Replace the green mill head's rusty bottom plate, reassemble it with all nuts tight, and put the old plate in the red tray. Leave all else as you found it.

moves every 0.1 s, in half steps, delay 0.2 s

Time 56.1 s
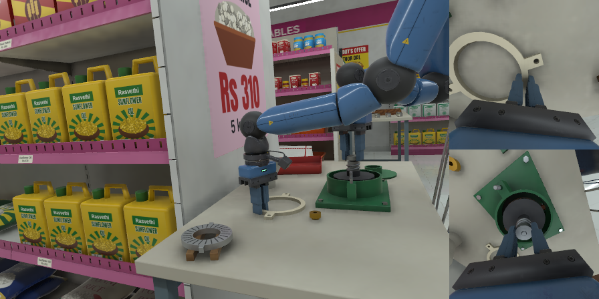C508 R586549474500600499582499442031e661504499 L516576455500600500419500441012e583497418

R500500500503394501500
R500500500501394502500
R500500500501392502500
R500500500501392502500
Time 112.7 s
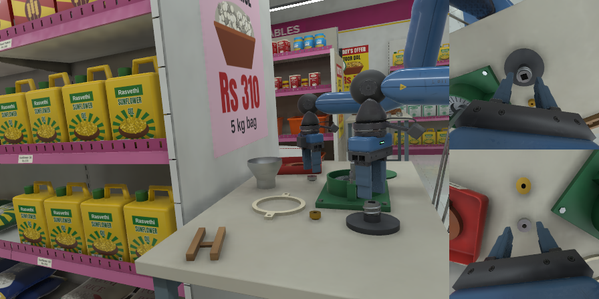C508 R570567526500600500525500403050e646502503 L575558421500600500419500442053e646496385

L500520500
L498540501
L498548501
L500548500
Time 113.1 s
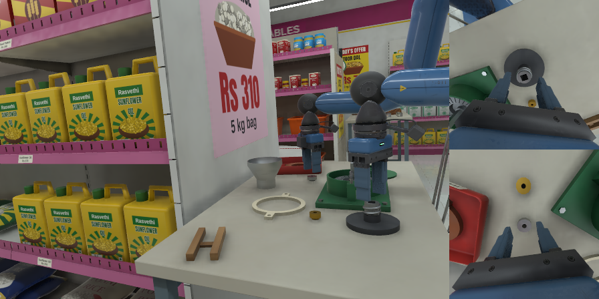C508 R570567526500600500525500403050e646502503 L574563421500600500419500442053e646496385

L502538499
L500524500
L500512500
hold
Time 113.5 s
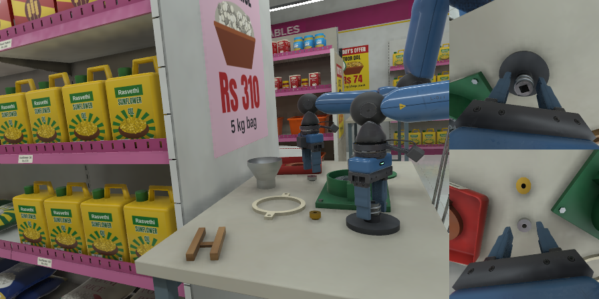C508 R570567526500600500525500403050e646502503 L574571421500600500419500442053e644497386

hold
hold
L500498500500500500470
hold
L500500500
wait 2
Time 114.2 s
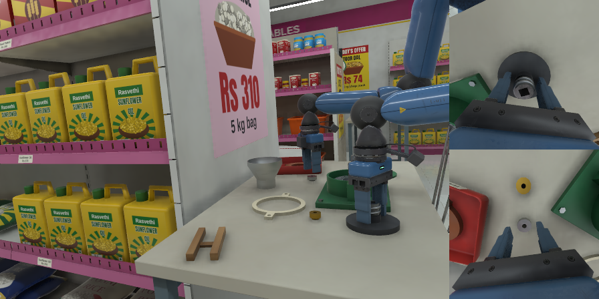C508 R570567526500600500525500403050e646502503 L574572421500600500419500442053e644497386

hold
hold
hold
L500496500
L500492500
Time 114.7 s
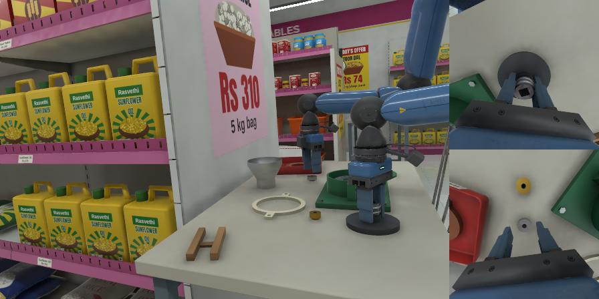C508 R570567526500600500525500403050e646502503 L574572421500600500419500442035e644497386

L502474506
L505446521
L507422538
L511404549
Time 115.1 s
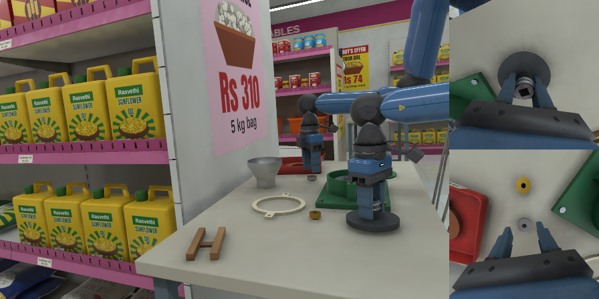C508 R570567526500600500525500403050e646503503 L575567423500600500419500442035e644497384

L513400561
L514408571
L515424580
L518442589
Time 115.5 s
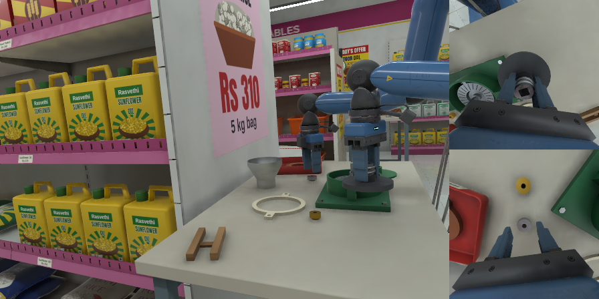C508 R570567526500600500525500403050e646502503 L578548436500600499419500442035e635499381

L521458597
L523468602
L521476598502502499500
L519486586
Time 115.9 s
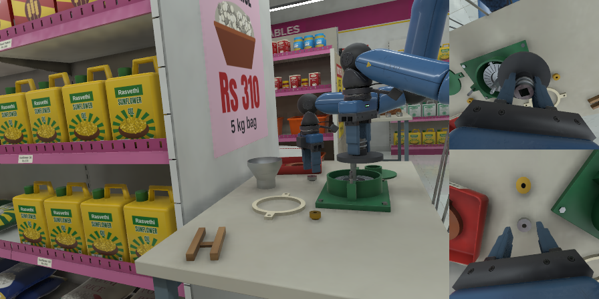C508 R570567526500600500525500403050e646502503 L582539456500600499419500442035e620503390

L516496571
L513506557500500500500
L508516542
L505524520
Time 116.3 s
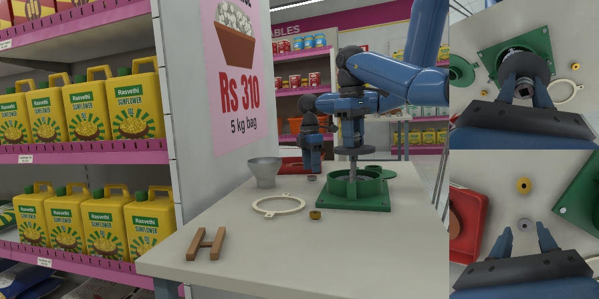C508 R570567527500600500525500403050e646502503 L585539472500600499418500442035e614504401

L501522504
L499510498
hold
hold
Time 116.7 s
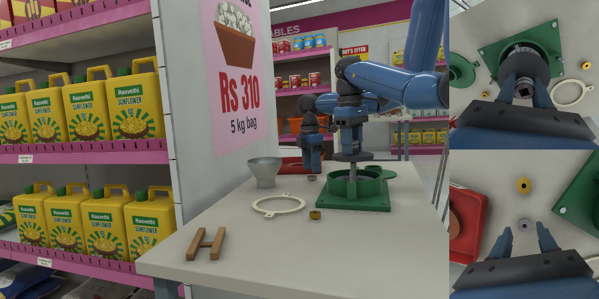C508 R570567526500600500525500403050e646502503 L586545475500600500418500442035e614504402

hold
L504494501
L504496501
L504508499
L501520497
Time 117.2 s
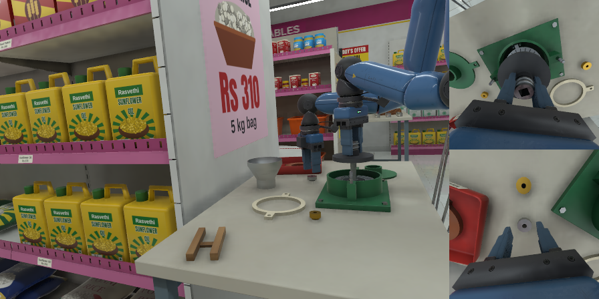C508 R570567526500600500525500403050e646502503 L586545475500600500418500442035e614504402

L501520497
L502512499
hold
hold
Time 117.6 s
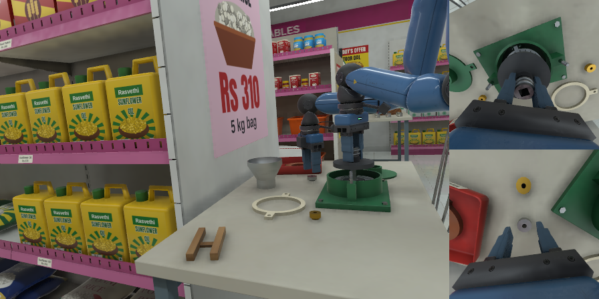C508 R570567526500600500525500403050e646502503 L586551474500600500418500442035e614504401

hold
L500494500
R502502499 L500496500
R499520498 L502508499
R499536498 L502522499
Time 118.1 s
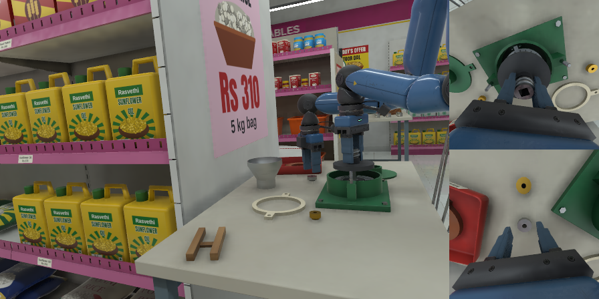C508 R570567526500600500525500403050e646502503 L586551475500600500418500442035e614504401

R499534498 L500528500
R502526499 L500526500
R502512499 L502518499
R502502499 L502510499
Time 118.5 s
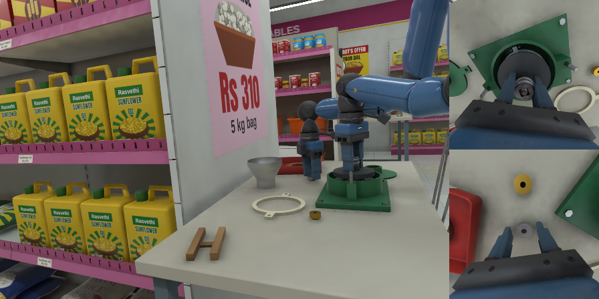C508 R570575526500600500525500403050e645502503 L586558475500600500418500442035e614504400

L502502499
hold
hold
R500500500500502500470 L502502499500500500511
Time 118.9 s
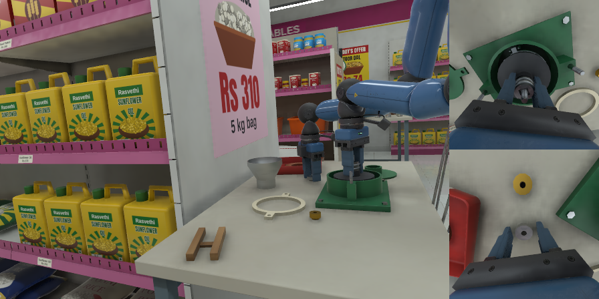C508 R570575526500600500525500403050e645502503 L586560475500600500418500442035e614503400

hold
hold
hold
hold
hold
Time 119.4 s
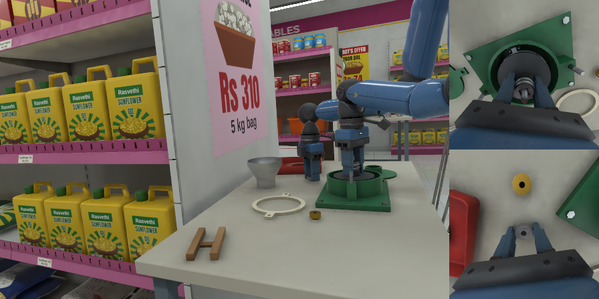C508 R570575526500600500524500403031e645502503 L586560475500600500418500442046e614503400

R500496500 L500484500
R500490500 L500456500
R502478495500490500500 L500434500
R506462487500476500500 L500426500
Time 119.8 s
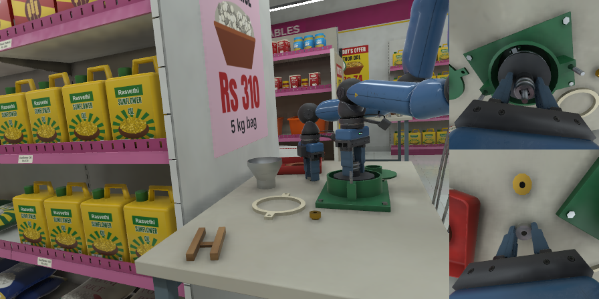C508 R570575526500600500524500403031e645502503 L586557475500600500418500442046e614504400

R507454478500468500500 L492432496
R508454470500464500500 L477448493
R511458464500462500500 L458466489
R512462460500464500500 L442482484
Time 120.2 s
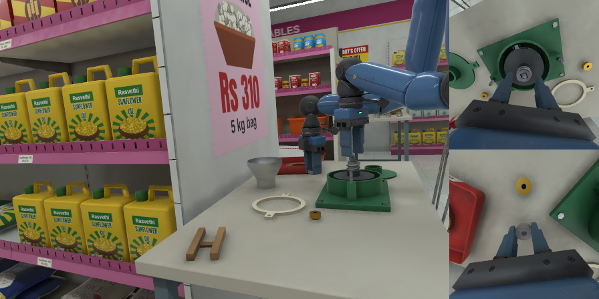C508 R571566523500600500542500409031e649503502 L585542474500600500418500442046e613504403

R511466458499464498500 L428498481
R513468457499464498500 L414514477
R512470456500464500500 L407526475
R514472455500464500500 L406532473
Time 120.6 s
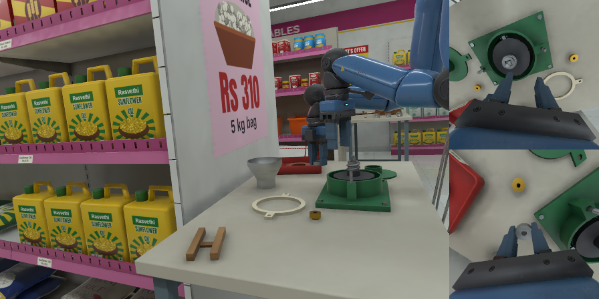C508 R574558514500600501566500425031e653503500 L571540470500600500418500442046e611503406

R514470455498464501500 L406534473
R514470455497464499500 L405536476
R514470455499464498500 L405536476
R514470455500464500500 L407536475501498502500
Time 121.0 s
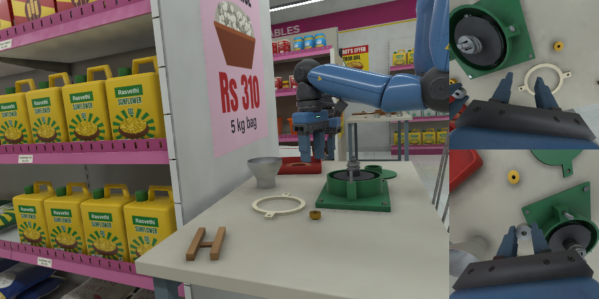C508 R577552504499600500584501446031e656503499 L550547464501600500418501442046e604503410

R515470457500462500500 L407536475
R513470457500462500500 L409536475
R512472456500464500500 L418540478
R514472455499464498500 L430550482
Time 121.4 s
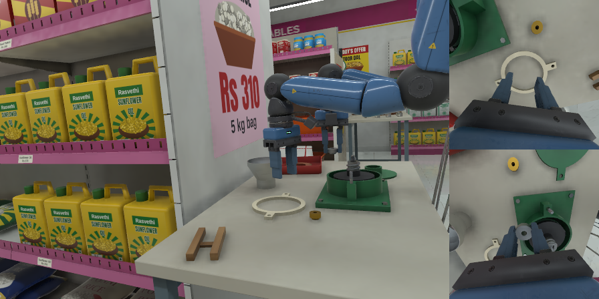C508 R580545494500600501596500473031e658504499 L529555459501600500419501442046e593500415

R515474452499464498500 L452552489
R515480450498464501500 L477544495
R515490452498464501500 L494530500
R517504452500464500500 L500512500
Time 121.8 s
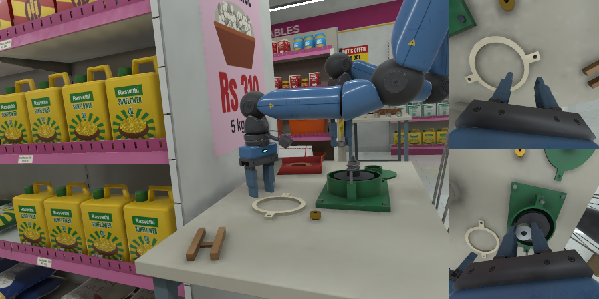C508 R583539483500600501600500500031e658504499 L516565455501600500419501442046e585497417

R512516462500472500500
R506524481499484498500
R502520495499492498500
R500510500
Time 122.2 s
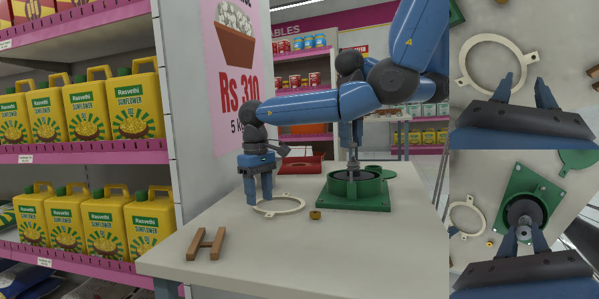C508 R586541474500600501597500524031e659504499 L516568455500600500419500442046e585497417

hold
hold
hold
L503518501
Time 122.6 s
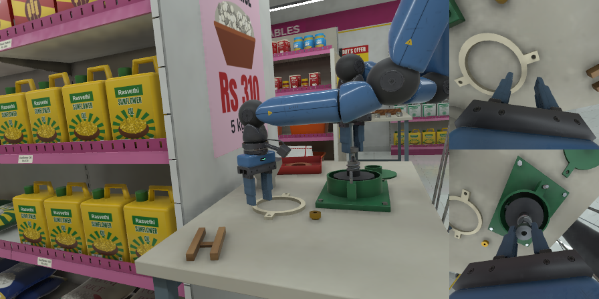C508 R586543474500600500597499526031e659504499 L515568455500600500419500442046e585497417

R503500501 L503536501500498500500
R501512502 L503534501
R500522500 L501522502
R500522500 L502512499
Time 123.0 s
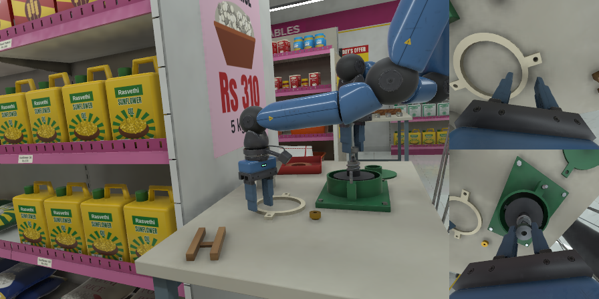C508 R586544475500600501597499526031e660504499 L516574455500600500419500441046e584497418

R500516500
R500508500
hold
hold
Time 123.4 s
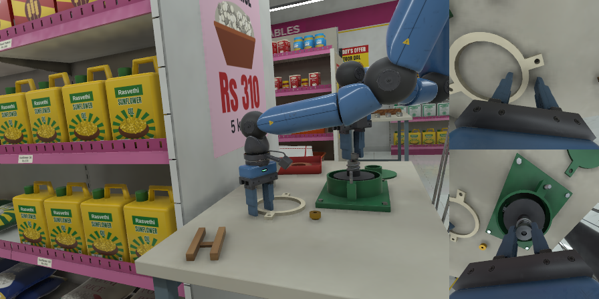C508 R586548474500600500597500526031e661504499 L516575455500600500419500441046e584497418

hold
R500500500500546500500
R500500500500590500500
R500500500500604500500
R500500500500606500500
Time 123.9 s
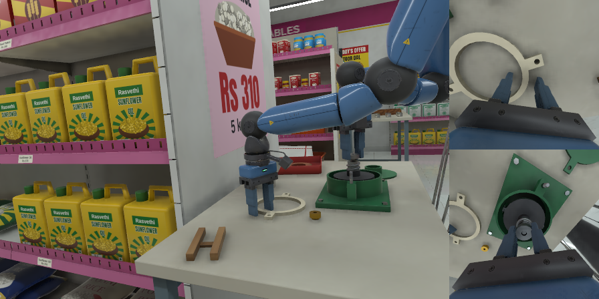C508 R586548474500600500600500502031e660504499 L516575455500600500419500441046e584497418

R500500500501606502500
R498500501501606502500
R498500501500606500500
R498500501501606502500
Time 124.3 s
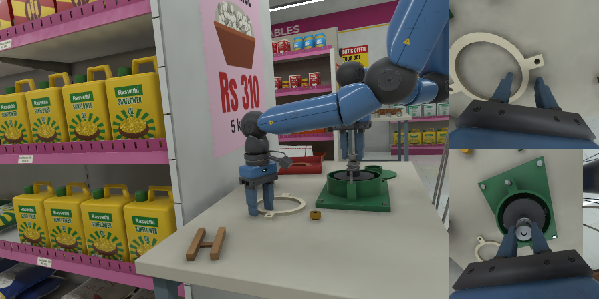C508 R586548474500600500571500429031e660504499 L516575455500600500419500441046e584497418

R498500501501606502500
R498500501500606500500
R498500501501606502500
R498500501501606502500
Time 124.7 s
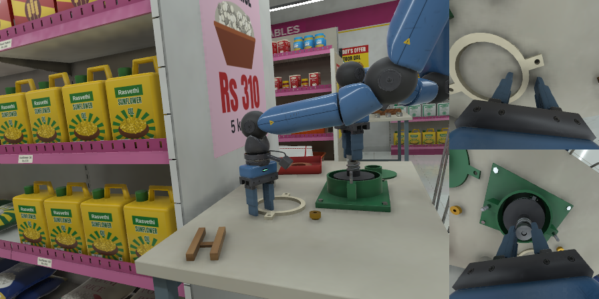C508 R586548474500600500498500400031e660504499 L516575455500600500419500441046e584497418

R498500501500606500500
R498500501500606500500
R498500501501606502500
R498500501500606500500
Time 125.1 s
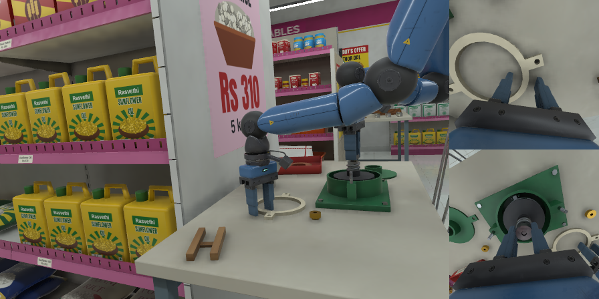C508 R586548474500600500426500433031e661504499 L516575455500600500419500441046e584497418

R498500501500606500500
R498500501500608500500
R498500501500608500500
R498500501502606499500
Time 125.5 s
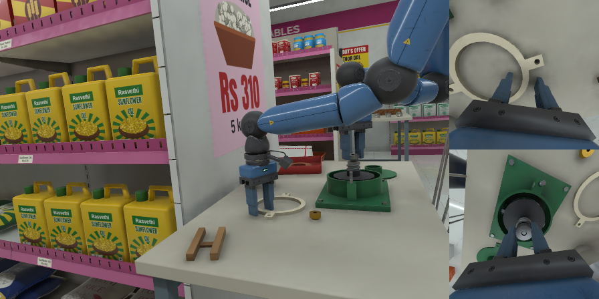C508 R586548474500600500400500508031e661504499 L516575455500600500419500441046e584497418

R500500500500606500500
R500500500500598500500
R500500500500560500500
R500500500500522500500
